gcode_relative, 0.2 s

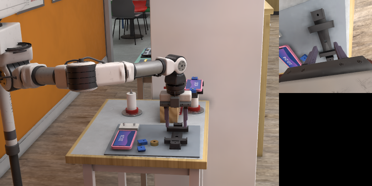R 814 30 64, 1 -1 -100, 100 -5 1, 54. Base. Camera 859 -1475 665, -11 95 -30, 99 11 -3

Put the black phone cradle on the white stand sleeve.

G91 G1 X0.0 Y-0.1 Z-4.1 A0.0 B0.0 C0.2 S53.7
